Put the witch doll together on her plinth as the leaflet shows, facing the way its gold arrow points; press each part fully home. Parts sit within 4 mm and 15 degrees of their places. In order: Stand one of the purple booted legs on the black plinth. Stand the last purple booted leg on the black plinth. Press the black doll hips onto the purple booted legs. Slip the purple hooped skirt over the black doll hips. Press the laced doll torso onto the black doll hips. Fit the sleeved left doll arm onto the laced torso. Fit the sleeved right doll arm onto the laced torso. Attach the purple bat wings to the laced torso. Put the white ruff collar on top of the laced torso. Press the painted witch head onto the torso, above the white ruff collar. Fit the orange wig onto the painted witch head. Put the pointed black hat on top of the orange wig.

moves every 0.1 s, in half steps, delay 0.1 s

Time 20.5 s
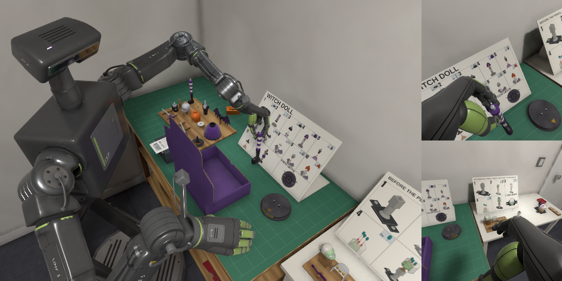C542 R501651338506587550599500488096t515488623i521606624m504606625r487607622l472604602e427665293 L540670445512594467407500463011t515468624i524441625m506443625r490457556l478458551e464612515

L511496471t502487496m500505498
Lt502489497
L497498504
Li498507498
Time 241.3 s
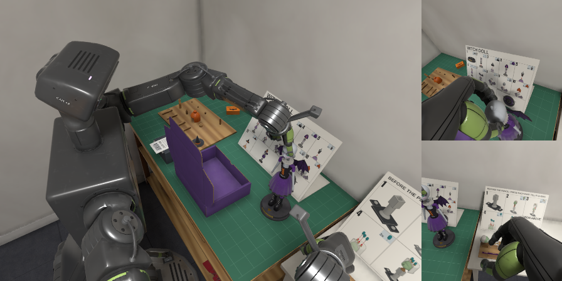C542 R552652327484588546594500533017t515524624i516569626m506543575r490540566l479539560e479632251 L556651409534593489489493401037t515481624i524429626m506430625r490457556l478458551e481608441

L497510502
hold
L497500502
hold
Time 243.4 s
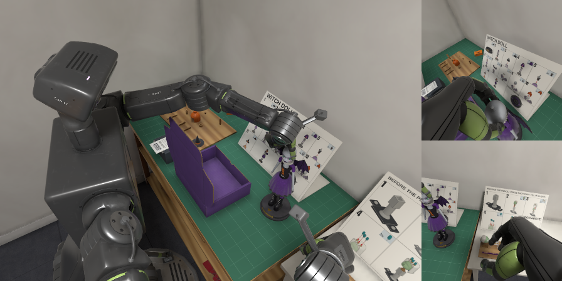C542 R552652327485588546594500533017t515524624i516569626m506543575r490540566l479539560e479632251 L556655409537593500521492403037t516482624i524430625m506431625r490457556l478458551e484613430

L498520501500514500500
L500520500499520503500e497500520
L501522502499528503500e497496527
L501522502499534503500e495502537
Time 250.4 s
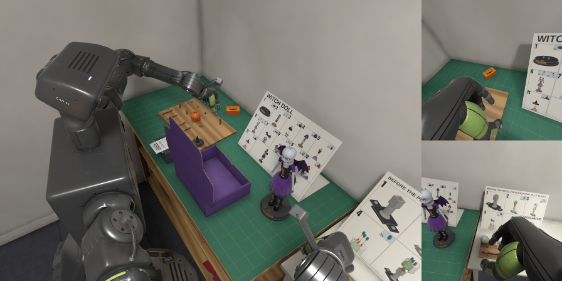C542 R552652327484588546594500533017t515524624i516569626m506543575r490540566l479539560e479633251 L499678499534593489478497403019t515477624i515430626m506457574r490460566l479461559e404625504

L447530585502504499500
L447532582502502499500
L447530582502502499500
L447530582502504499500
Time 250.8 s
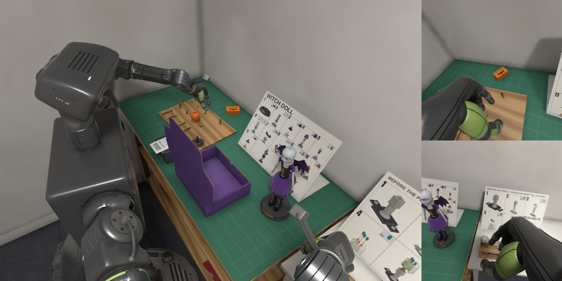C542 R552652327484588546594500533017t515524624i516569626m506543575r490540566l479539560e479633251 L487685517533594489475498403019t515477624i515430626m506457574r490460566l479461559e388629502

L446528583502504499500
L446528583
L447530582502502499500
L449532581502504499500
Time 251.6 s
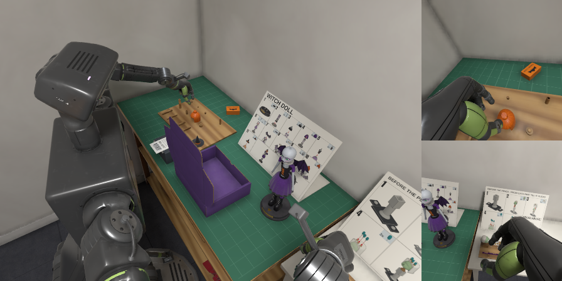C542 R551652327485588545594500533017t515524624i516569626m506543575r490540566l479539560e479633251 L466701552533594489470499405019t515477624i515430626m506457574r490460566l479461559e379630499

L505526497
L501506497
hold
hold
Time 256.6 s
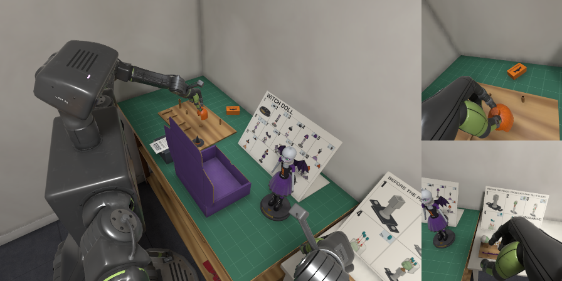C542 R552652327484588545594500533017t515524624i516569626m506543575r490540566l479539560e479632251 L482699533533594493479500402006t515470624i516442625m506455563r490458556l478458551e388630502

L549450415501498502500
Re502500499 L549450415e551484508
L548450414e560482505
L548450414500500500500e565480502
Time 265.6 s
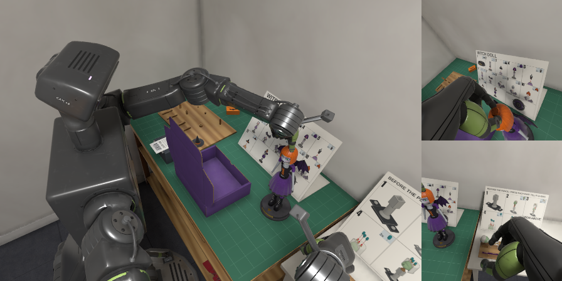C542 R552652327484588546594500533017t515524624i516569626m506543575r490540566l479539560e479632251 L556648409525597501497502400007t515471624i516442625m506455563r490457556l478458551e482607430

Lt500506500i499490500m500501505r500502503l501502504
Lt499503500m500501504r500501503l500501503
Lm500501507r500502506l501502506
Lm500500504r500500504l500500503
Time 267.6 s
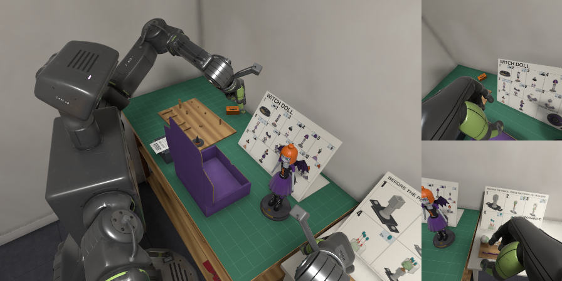C542 R552652327484588546594500533017t515524624i516569626m506543575r490540566l479539560e479632251 L519636448532595496486501401024t515480624i515426625m506456574r490460566l479461559e447588480

L427506582499506498500e399532566
L426514580500506496500e396546560
L429526579500508496500e395560554
L433542577498508497500
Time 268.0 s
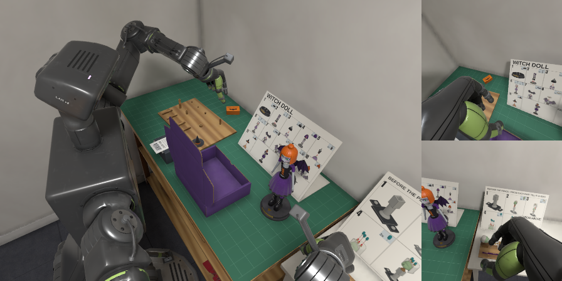C542 R552652327484588546594500533017t515524624i516569626m506543575r490540566l479539560e479632251 L503638466535593493480500402024t515480624i515426625m506456574r490460566l479461559e424596495

L438558569498506497500
L444568564500506496500
L451578555500506496500
L456586545498506497500
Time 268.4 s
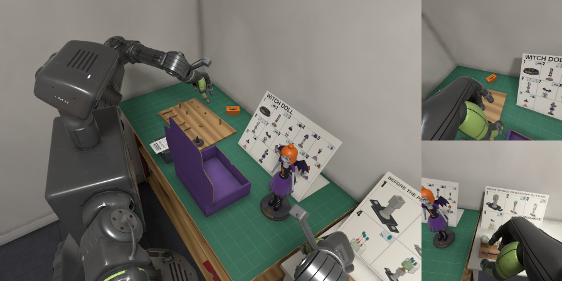C542 R552652327484588546594500533017t515524624i516569626m506543575r490540566l479539560e479632251 L490650481537592490475500403024t515480624i515426625m506456574r490460566l479461559e401614502

L461590540498508497500
L464592538500508496500
L464592538499506494500
L464592538499506494500
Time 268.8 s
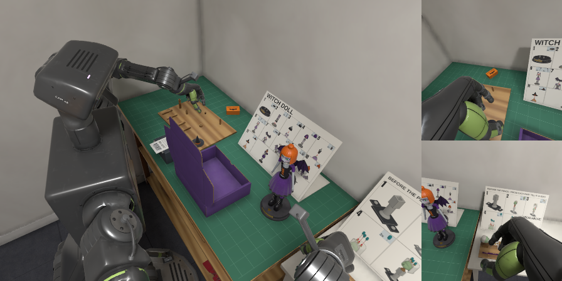C542 R552652327484588546594500533017t515524624i516569626m506543575r490540566l479539560e479632251 L482670491539591487469500405024t515480624i515426625m506456574r490460566l479461559e383628500

L464594538500506496500
L464594538498506497500
L466592537498506497500e473498488
L468592536500506496500e489486497
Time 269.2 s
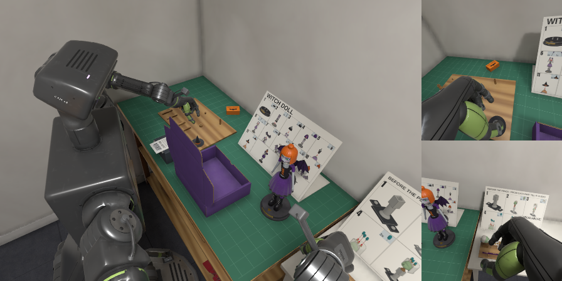C542 R552652327484588546594500533017t515524624i516569626m506543575r490540566l479539560e479632251 L475691499542589484464500407024t515480624i515426625m506456574r490460566l479461559e371633496

L474590528500504496500e511484508
L486584519498504497500e532488516
L499570507e548494524
L510554497
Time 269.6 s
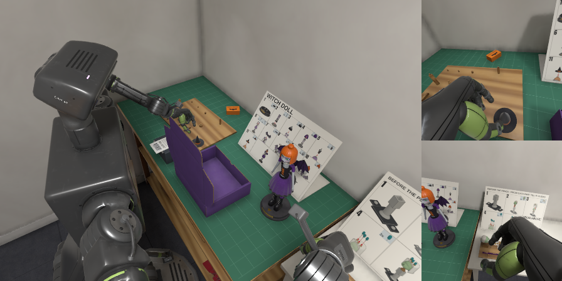C542 R551652327485588546594500533017t515524624i516569626m506543575r490540566l479539560e479632251 L469711505544588481460500408024t515480624i515426625m506456574r490460566l479461559e373631497

L509528495
hold
hold
hold
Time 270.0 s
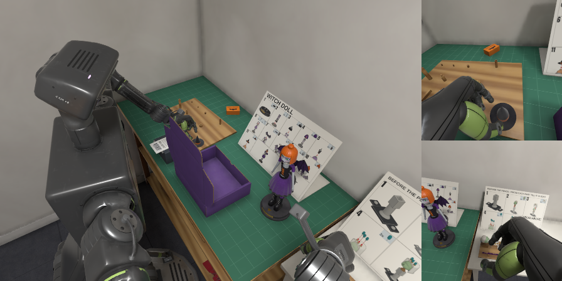C542 R552652327484588545594500533017t515524624i516569626m506543575r490540566l479539560e479632251 L471719505544588481460500408024t515480624i515426625m506456574r490460566l479461559e380631499

hold
L500498500
L502498499
L502498499
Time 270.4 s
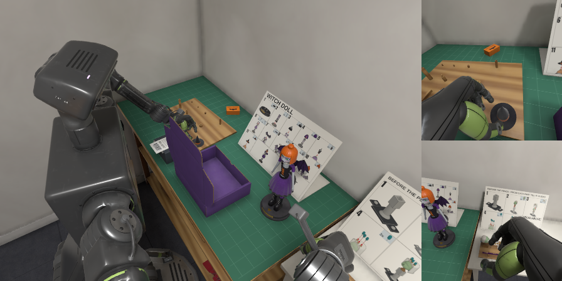C542 R552652327484588545594500533017t515524624i516569626m506543575r490540566l479539560e479632251 L471719505544588481460500408024t515480624i515426625m506456574r490460566l479461559e380631499

L502498499
hold
hold
L503512498
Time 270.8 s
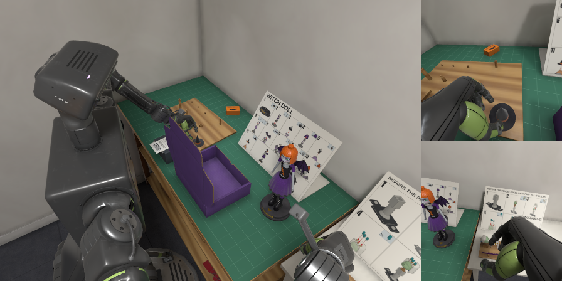C542 R552652327484588545594500533017t515524624i516569626m506543575r490540566l479539560e479632251 L471719505544588481460500408024t515480624i515426625m506456574r490460566l479461559e381631500

L511526499
L512532498500502500500
L512532498
L511530499e530516504
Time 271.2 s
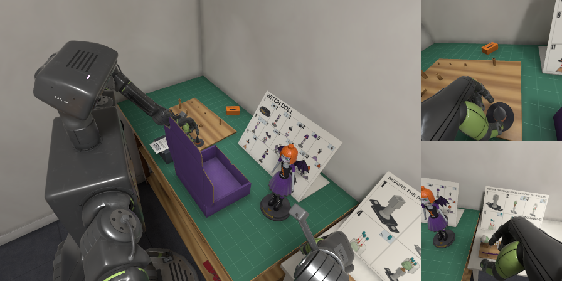C542 R552652327484588545594500533017t515524624i516569626m506543575r490540566l479539560e479632251 L474724505544588481460500408024t515480624i515426625m506456574r490460566l479461559e386632501

L509524500e524516502
L503514498e512512500
Le503502501
hold
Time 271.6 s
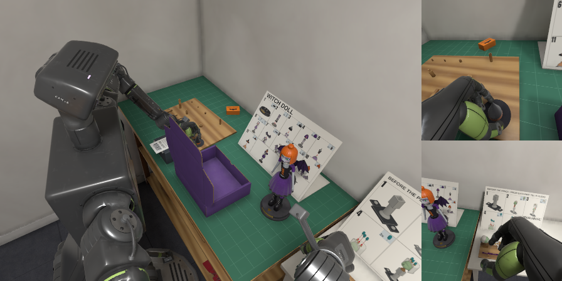C542 R552652327485588546594500533017t515524624i516569626m506543575r490540566l479539560e479632251 L476729505543588481460500409024t515480624i515426625m506456574r490460566l479461559e392635502

Lt500496500i500504500
hold
Lt500496500i500504500
Lt500497500i500504500
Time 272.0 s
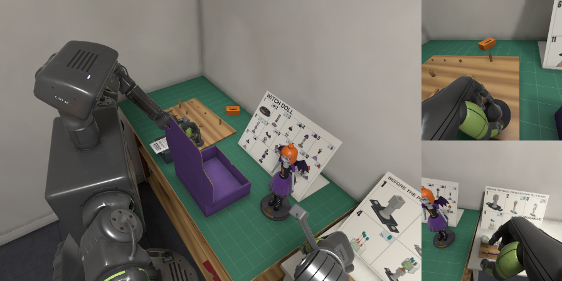C542 R552652327484588545594500533017t515524624i516569626m506543575r490540566l479539560e479632251 L476729505543588481460500409020t515477624i515429625m507456574r490460566l479461559e392635502

Lt500497500i500504500
Lt500497500i500504500
Lt500497500i500504500
Lt500499500i500501500
Lt500495499i501505499m500500498r500500498l500500499
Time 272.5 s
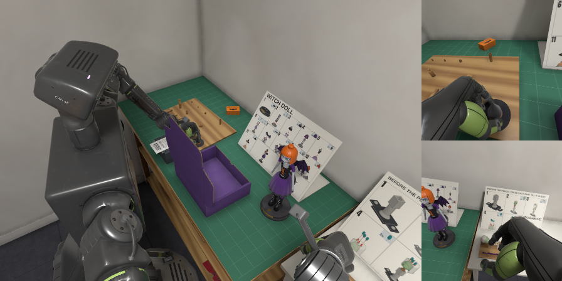C542 R552652327484588545594500533017t515524624i516569626m506543575r490540566l479539560e479632251 L476729505543588481460500409014t516474624i515433626m507456574r490460566l479461559e392635502

Lt500494498i501506498m500500497r500500497l500500497
Lt500492498i501508498m500500497r500500497
Lm500500497r500500497l501499498
L498496501m500500497r500500497l501499498
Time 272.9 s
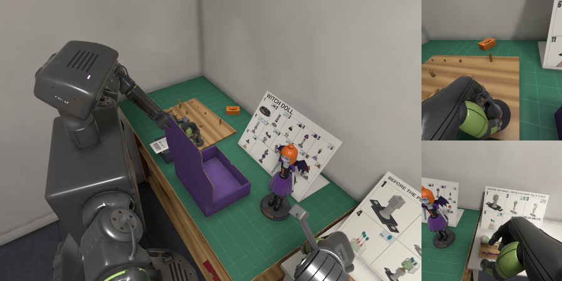C542 R552652327484588545594500533017t515524624i516569626m506543575r490540566l479539560e479632251 L476729505543588481460500409013t515473624i516434625m507456571r490460563l478460556e392635502

L498482501m500500497r500500497l501499498
L499466498m500500497r500500497l500500498
L499458498m500500497r500499497l500500498
L499460498
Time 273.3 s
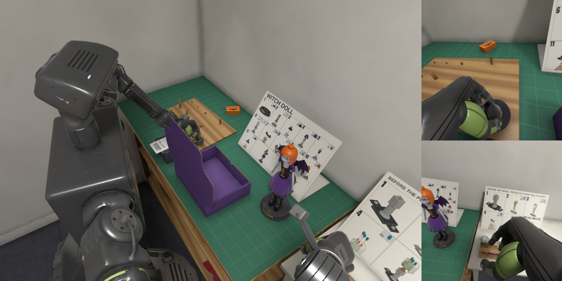C542 R552652327484588545594500533017t515524624i516569626m506543575r490540566l479539560e479632251 L476725505543588481460500409013t515473624i516434625m507456567r490460560l479459554e389634502

L497474499m500500497r500499498l500499498
hold
hold
Lt501492499m500499499r500499499
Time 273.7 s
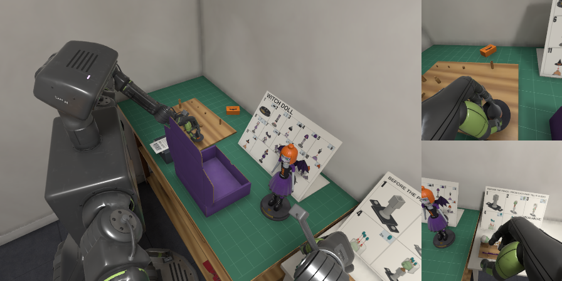C542 R552652327484588546594500533017t515524624i516569626m506543575r490540566l479539560e479632251 L476720505543588481460500409013t515473624i516434625m507456564r490459557l478459552e386632501

hold
hold
hold
hold
hold
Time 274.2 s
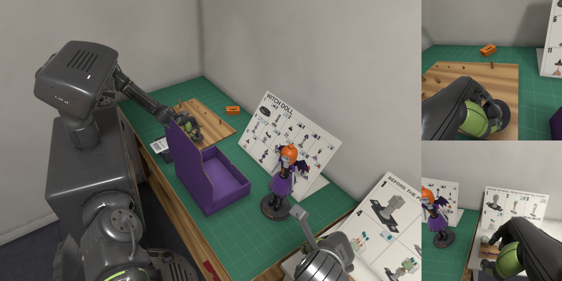C542 R552652327484588545594500533017t515524624i516569626m506543575r490540566l479539560e479632251 L476721505543588481460500409013t515473624i516434625m507455563r490458557l478458552e386632501

L506472490500502500500t501492498i501508498r499499499
L514442481500504500500
L520420475500506500500i501509498l500500499
L523408471500508500500
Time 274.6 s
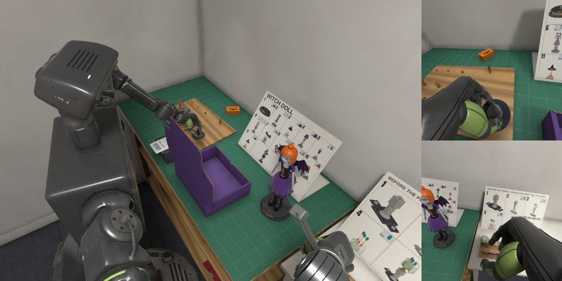C542 R552652327484588545594500533017t515524624i516569626m506543575r490540566l479539560e479632251 L478713502543588480458500409013t516473624i516434625m507455563r490457556l478458551e383631500

L524402468500510500500t501491498
L525400467500510500500
L526402469500510500500
L526404469500510500500
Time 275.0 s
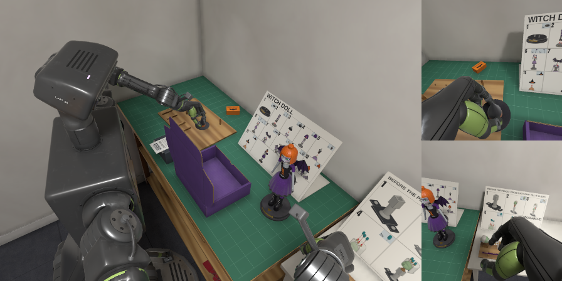C542 R552652327484588545594500533017t515524624i516569626m506543575r490540566l479539560e479632251 L483691495541588477452500413013t516473624i515434625m507455563r490457556l478458551e379629499

L526402469500508500500
L525402467500508500500
L525402467500510500500
L528402468500510500500
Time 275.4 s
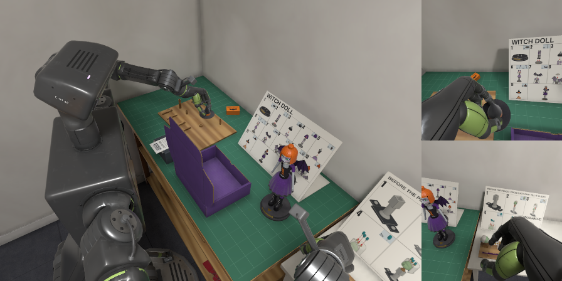C542 R552652327484588545594500533017t515524624i516569626m506543575r490540566l479539560e479632251 L489670488539588475446500416013t516473624i515434625m507455563r490457556l478458551e382628500

L528402468500508500500
L531404465500510500500
L536412457500510500500e562472509
L541418450500510500500e570460507
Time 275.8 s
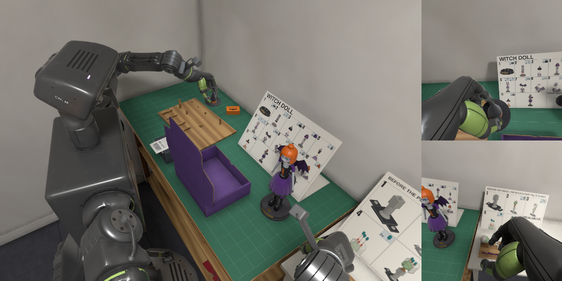C542 R552652327484588545594500533017t515524624i516569626m506543575r490540566l479539560e479632251 L496649480537589472440500420013t516473624i515434625m507455563r490457556l478458551e392626502

L547428441500510500500e582462502
L554444433500510500500e588464497
L559460426499510498500e593468489
L562472422499510498500e593468482
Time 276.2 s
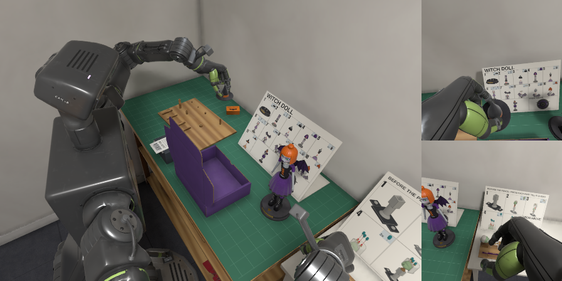C542 R552652327484588545594500533017t515524624i516569626m506543575r490540566l479539560e479632251 L507635466535589470434500425013t516473624i515434625m507455563r490457556l478458551e410617503

L563484421500510500500
L563492421500508500500
L565498420499508498500
L565498420501510497500
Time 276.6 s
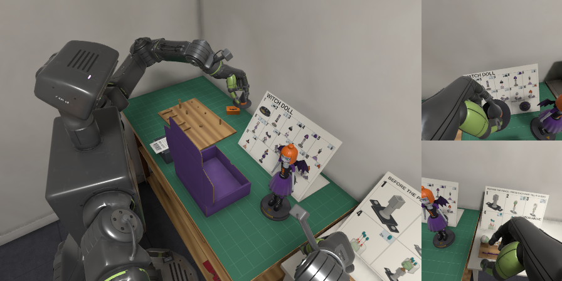C542 R552652327484588545594500533017t515524624i516569626m506543575r490540566l479539560e479632251 L522632449532589467429500430013t516473624i515434625m507455563r490457556l478458551e431611498

L563498421502510499500e583482451
L563498421500508500500e578482447
L563498421499508498500e575486442
L563500421499508498500
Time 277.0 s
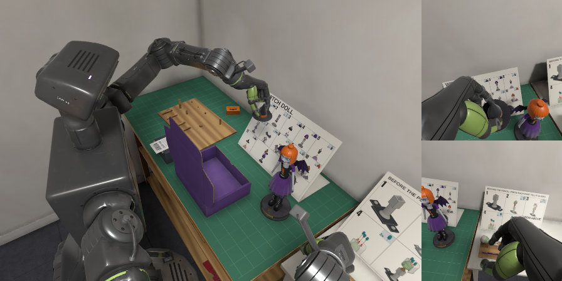C542 R552652327484588546594500533017t515524624i516569626m506543575r490540566l479539560e479632251 L537632431530589465424500435013t516473624i515434625m507455563r490457556l478458551e450607487

L562498422499508498500
L561500425499508498500
L552514437502508499500
L539530451502506499500
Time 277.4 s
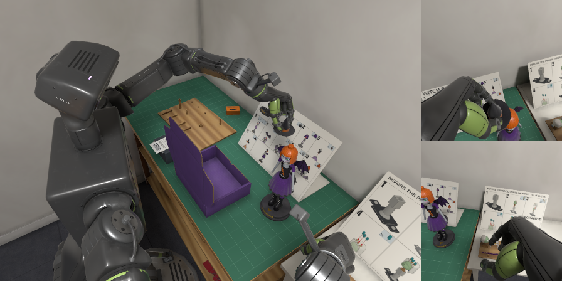C542 R552652327484588546594500533017t515524624i516569626m506543575r490540566l479539560e479632251 L552633413527589464420500440013t516473624i515434625m507455563r490457556l478458551e465606473

L520538475499502498500e521516477
L503540494e507516496
L495524503499500498500
hold
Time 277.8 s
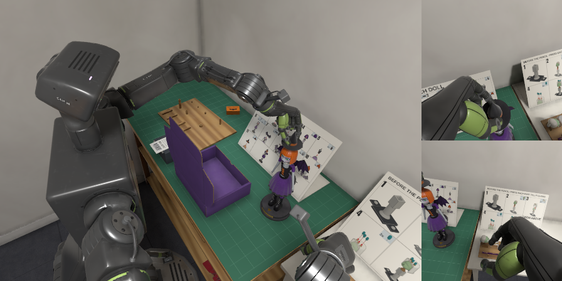C542 R552652327484588546594500533017t515524624i516569626m506543575r490540566l479539560e479632251 L556641408527589463419500442013t516473624i515434625m507455563r490457556l478458551e470610467

L497498502
hold
L498500501
L500504504
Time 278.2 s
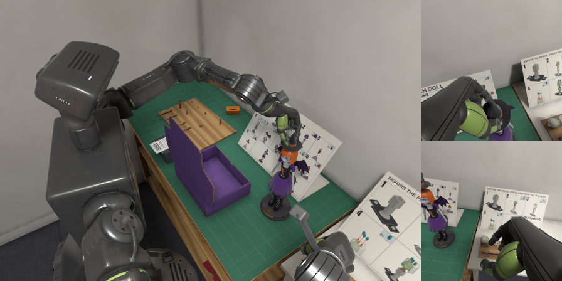C542 R552652327484588546594500533017t515524624i516569626m506543575r490540566l479539560e479632251 L556642408527589463419501442013t516473624i515434625m507455563r490457556l478458551e470610468

L501510506
L501514506
L497514504
L497508502
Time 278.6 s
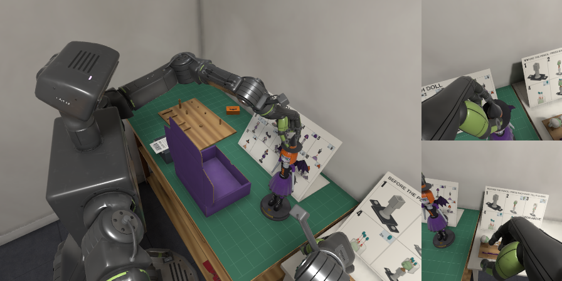C542 R552652327484588546594500533017t515524624i516569626m506543575r490540566l479539560e479632251 L557644409527589463419501442013t516473624i515434625m507455563r490457556l478458551e470612468

hold
hold
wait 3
L495496503
hold
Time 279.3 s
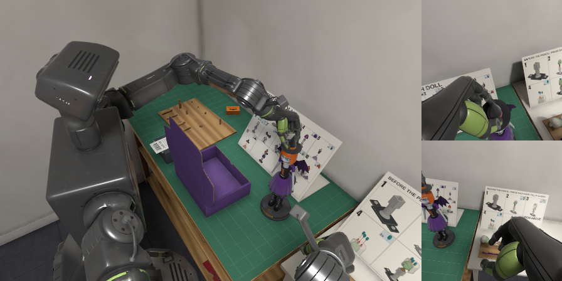C542 R552652327484588546594500533017t515524624i516569626m506543575r490540566l479539560e479632251 L557645409527589463419501442013t516473624i515434625m507455563r490457556l478458551e470612468

hold
hold
L497502502
L497506502
hold
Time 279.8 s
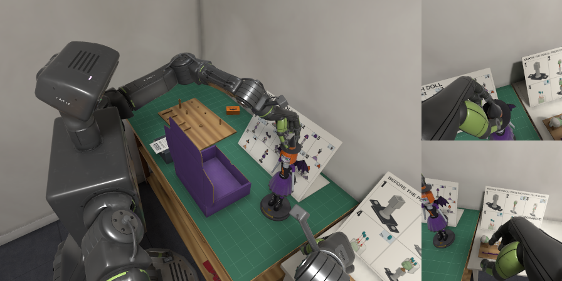C542 R552652327484588546594500533017t515524624i516569626m506543575r490540566l479539560e479632251 L556646409527589463419501442013t516473624i515434625m507455563r490457556l478458551e470612468

L498500501
Lt499491498
hold
Lt500493498i501507498
Lt500498500i500502500
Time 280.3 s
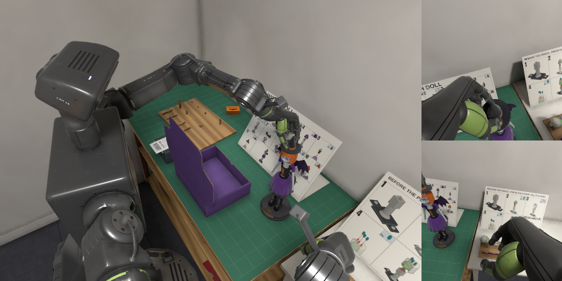C542 R552652327484588546594500533017t515524624i516569626m506543575r490540566l479539560e479632251 L557646409527589463419501442013t515473624i515434625m507455563r490457556l478458551e470613468

L497498502t500501500i500499500
Lt500503500i500497500
Lt500505500i500495500
Lt500506500i500494500m500501505r500502504l501501504
Lt500504500m500502507r500501504l500501503
Lm500501507r500502507l501502505
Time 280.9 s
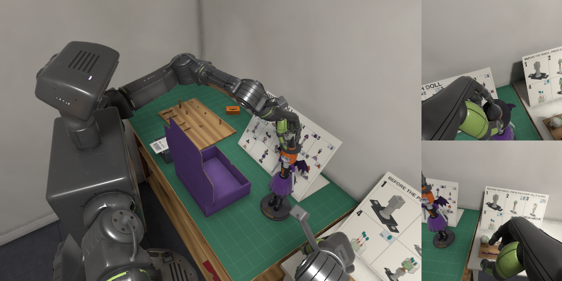C542 R552652327484588546594500533017t515524624i516569626m506543575r490540566l479539560e479632251 L557646409527589463419501442020t516478624i515429625m507456564r490458557l478459552e470613468

Lm499500506l500501503
Lr500500504
L497494502m500500503r500500502l501500502
L491474509i500501500r500500502l501500502
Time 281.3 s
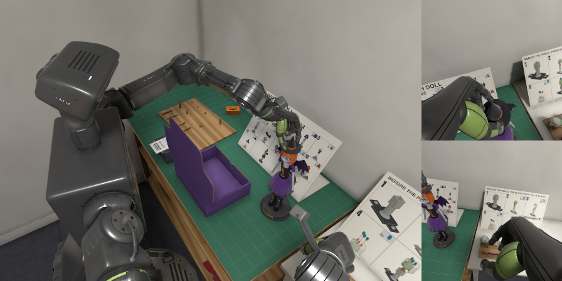C542 R552652327484588546594500533017t515524624i516569626m506543575r490540566l479539560e479632251 L556646409527589463419501442023t515480624i515426625m506457573r490460563l478461556e470613468

L483450519t500506500i500494500
L472440532t500518500i500482500r500500501l500500502
L464442543t500529500i500473500e467474532
L454452558t500526498i500476498e457478542
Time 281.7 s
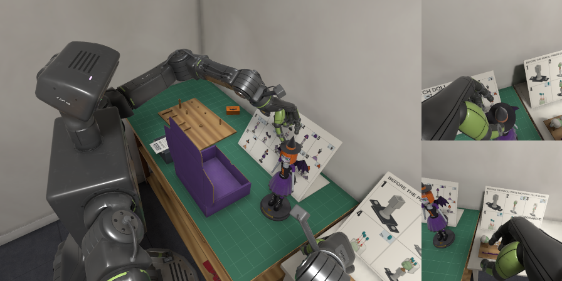C542 R552652327484588546594500533017t515524624i516569626m506543575r490540566l479539560e479632251 L553638413527589463419501442034t515487625i515419626m506457574r490460565l478461559e467609471

L446462567t500515498e449490552
L442468572e442494553
L442468572i500497499
L442466569
